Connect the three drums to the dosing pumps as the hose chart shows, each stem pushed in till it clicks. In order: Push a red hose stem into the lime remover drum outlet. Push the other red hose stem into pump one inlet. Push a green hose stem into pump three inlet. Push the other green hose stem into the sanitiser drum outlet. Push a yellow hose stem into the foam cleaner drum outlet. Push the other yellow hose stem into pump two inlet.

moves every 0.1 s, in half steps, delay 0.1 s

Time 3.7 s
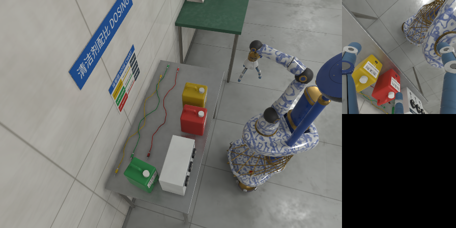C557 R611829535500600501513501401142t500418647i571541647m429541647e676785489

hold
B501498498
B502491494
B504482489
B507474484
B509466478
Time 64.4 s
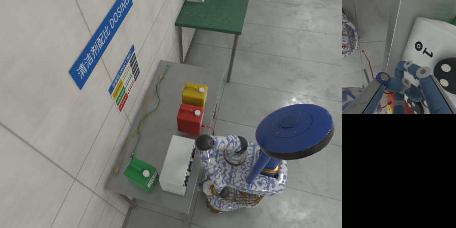C557 R521912367452579537436439547012t500528601i506502647m494504648e526805396

hold
hold
hold
Rt500500499
hold
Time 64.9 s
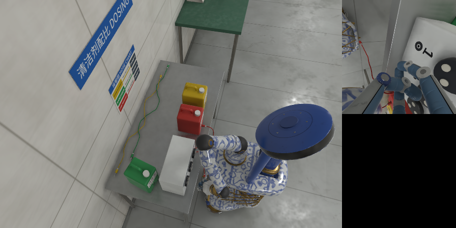C557 R521912367452579537436439547012t500528602i506502647m494504648e526805396

hold
hold
hold
Rt500500501
hold
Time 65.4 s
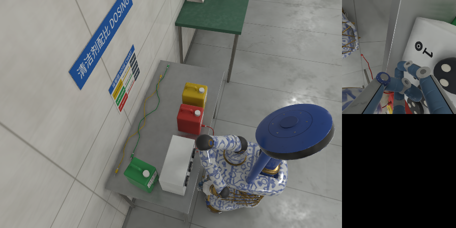C557 R521912367452579537436439547012t500528601i506502647m494504648e526805396

hold
hold
hold
Rt500500499
hold
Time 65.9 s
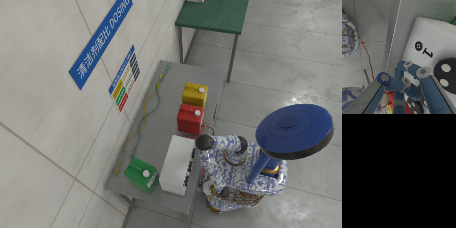C557 R521912367452579537436439547012t500528602i506502647m494504648e526805396

hold
hold
hold
Rt500500501
hold
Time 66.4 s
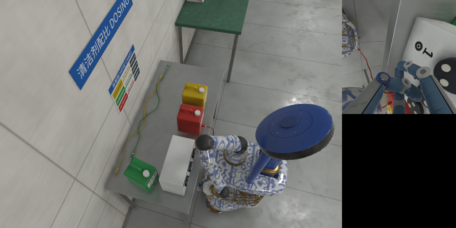C557 R521912367452579537436439547012t500528601i506502647m494504648e526805396

hold
hold
hold
Rt500500499
hold
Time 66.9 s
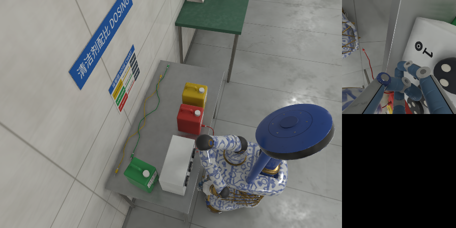C557 R521912367452579537436439547012t500528602i506502647m494504648e526805396

hold
hold
hold
Rt500500501
hold
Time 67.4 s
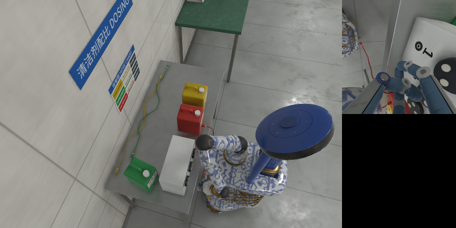C557 R521912367452579537436439547012t500528601i506502647m494504648e526805396

hold
hold
hold
Rt500500499
hold
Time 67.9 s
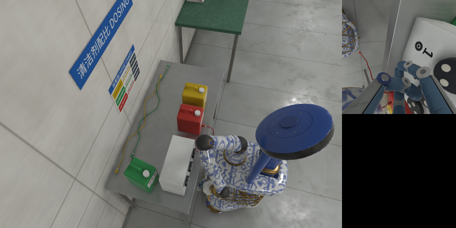C557 R521912367452579537436439547012t500528603i506502647m494504648e526805396

hold
hold
hold
Rt500500501
hold
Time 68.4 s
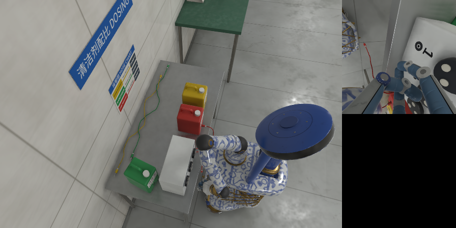C557 R521912367452579537436439547012t500529602i506502647m494504648e526805396

hold
hold
hold
Rt500500499
hold
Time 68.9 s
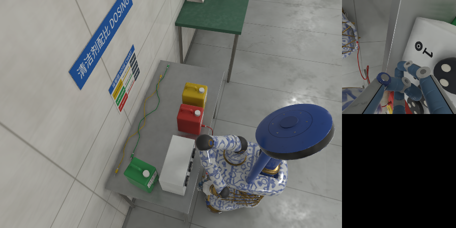C557 R521912367452579537436439547012t500528603i506502647m494504648e526805396

hold
hold
hold
Rt500500501
hold
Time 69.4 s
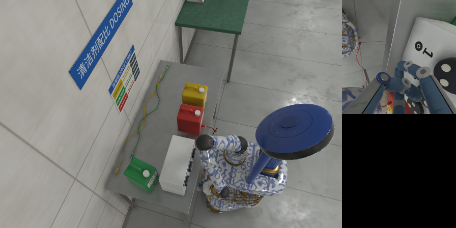C557 R521912367452579537436439547012t500529602i506502647m494504648e526805396

hold
hold
hold
Rt500500499
hold
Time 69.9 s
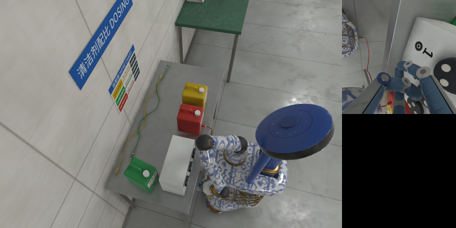C557 R521912367452579537436439547012t500528603i506502647m494504648e526805396

hold
hold
hold
Rt500500501
hold
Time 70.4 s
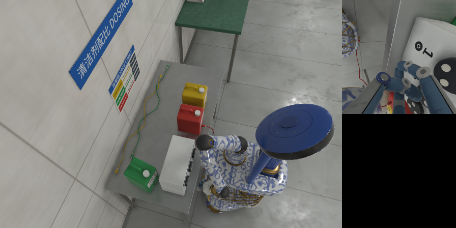C557 R521912367452579537436439547012t500529602i506502647m494504648e526805396

hold
hold
hold
Rt500500499
hold
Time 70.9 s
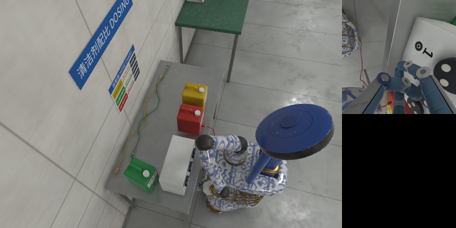C557 R521912367452579537436439547012t500528603i506502647m494504648e526805396

hold
hold
hold
Rt500500501
hold
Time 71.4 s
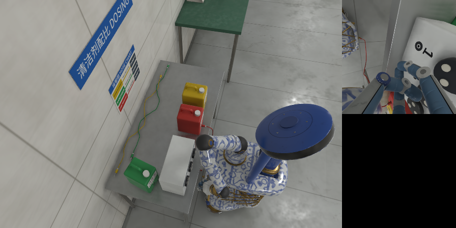C557 R521912367452579537436439547012t500529602i506502647m494504648e526805396

hold
hold
hold
Rt500500499
hold
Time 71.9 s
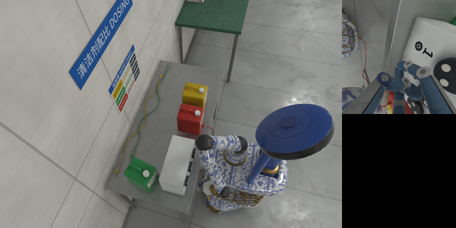C557 R521912367452579537436439547012t500528603i506502647m494504648e526805396

hold
hold
hold
Rt500500501
hold
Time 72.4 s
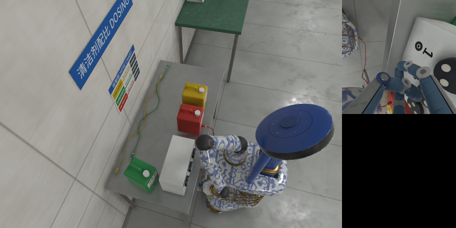C557 R521912367452579537436439547012t500529602i506502647m494504648e526805396

hold
hold
hold
Rt500500499
Rt500500498
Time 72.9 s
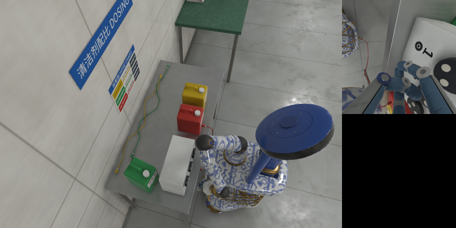C557 R521912367452579537436439547012t500529603i506502647m494504648e526805396

hold
hold
Rt500500501
hold
hold
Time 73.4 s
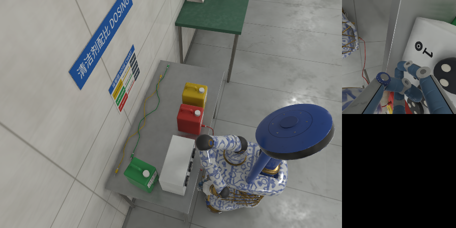C557 R521912367452579537436439547012t500529601i506502647m494504648e526805396

Rt500500501
hold
hold
Rt500500499
hold
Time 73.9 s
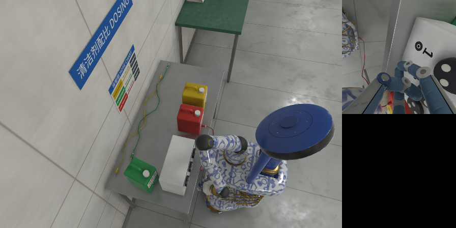C557 R521912367452579537436439547012t500529603i506502647m494504648e526805396

hold
hold
hold
Rt500500501
hold
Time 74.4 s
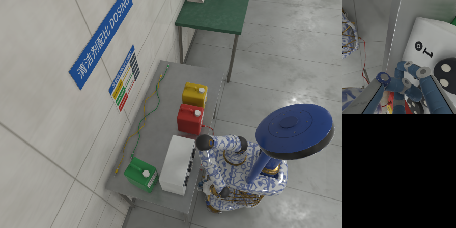C557 R521912367452579537436439547012t500529601i506502647m494504648e526805396

Ri508507500m491505500
hold
Ri508506500m491505500
Rt500500499i509505499m491505499
Ri510506499m491505498
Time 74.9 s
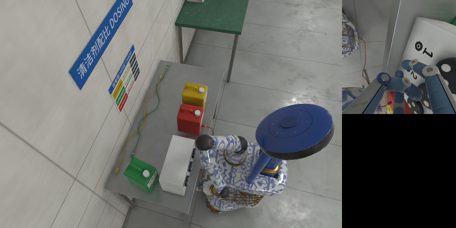C557 R521912367452579537436439547024t500529602i513508647m486508648e526805396

Ri511506500m490505499
Ri511506501m489506500
hold
Rt500500501
hold
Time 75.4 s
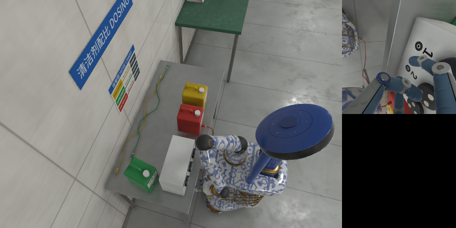C557 R521912367452579537436439547044t500529601i526515647m473516647e526805396

hold
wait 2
B498500500
B489501500
B475502500
B461503500
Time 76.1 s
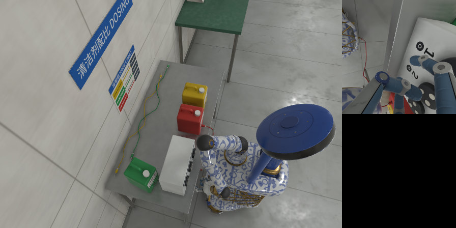C557 R524912366452580537436439547046t500529602i527516647m472516647e528805395

B451503501
B444503501
B439504500
B439504500
B445504501
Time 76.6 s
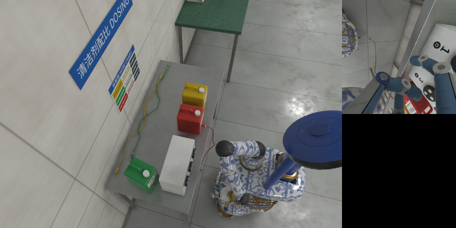C557 R551912356452579537436439547046t500529602i527516647m472516647e552805386

B452503501
B464503500
B478502500
hold
hold
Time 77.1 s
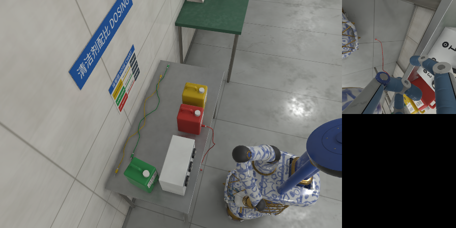C557 R568912349451579537436439546046t500529602i527516647m472516647e572805378

hold
hold
hold
hold
hold
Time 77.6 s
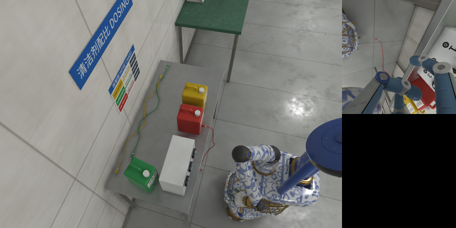C557 R568912349452579537436439547046t500529602i527516647m472516647e573805378

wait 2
R500502500
R500508500e500508500
R500514500e500516500
R500520500e502522501
R500526500e502528501
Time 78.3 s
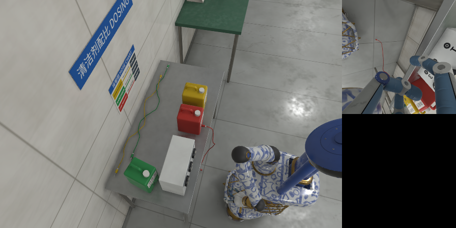C557 R568914349452579537436439547046t500529602i527516647m472516647e572807378

R500534500e502534501
R500540500e500540500
R500546500e498546499
R500552500e497550496
R500554500e496552495
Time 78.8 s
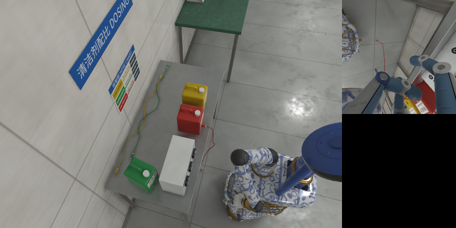C557 R568925349452579537436439547046t500529602i527516647m472516647e572816378

R500550500e497548496
R499544502e500544500
R502544501e500544500
R502544501e500544500
R500542500e500542500
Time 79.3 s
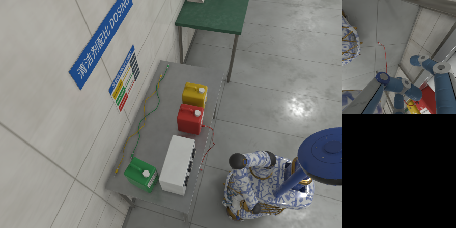C557 R568938349452579537436439547046t500529602i527516647m472516647e572829377

R499540502e502540501
R500542500e500542500
R500542500e500542500
R500540500e501540503
R500540500e499542502
